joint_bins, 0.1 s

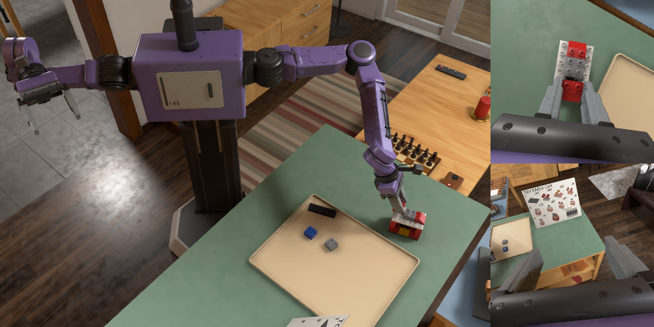R joints 144 100 85 130 87 84 -22, 410 -296 1307, 73 48 -48, 58 -81 7, 94. L joints 78 101 82 102 38 72 59, 397 647 898, 20 43 -88, 91 -42 0, 30. Torso joints 782. Camera 1225 213 2033, -67 -4 -74, 0 100 -5

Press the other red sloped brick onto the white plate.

128 128 128 128 128 128 128 255 128 127 127 126 128 126 129 44 128
